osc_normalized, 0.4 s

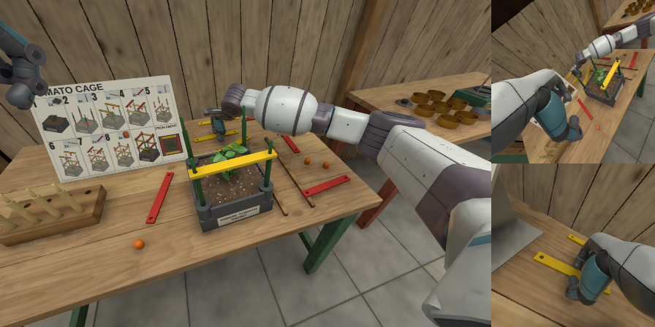R 908 -313 0, 6 13 -99, 98 -19 4, 9, tips 24 36 133, 27 76 136, 8 54 93. L 519 77 395, 0 0 -100, -71 70 0, 23, tips 24 -28 133, 25 -89 135, 9 -54 93. Base. Head -32 43. Camera 248 -44 494, 62 -39 -68, -53 -85 0

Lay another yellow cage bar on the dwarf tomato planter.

[0.000, 0.000, 0.000, 0.000, 0.000, 0.000, 1.00, 0.007, 0.062, -0.015, 0.015, -0.057, -0.022, 0.000, -0.001, -0.040, 0.000, 0.000, 0.000, 0.000, 0.000, 0.000, 0.60, 0.000, 0.000, 0.000, 0.000, 0.000, 0.000, 0.000, 0.000, 0.000, 0.000, 0.000, 0.000, 0.000, 0.000]
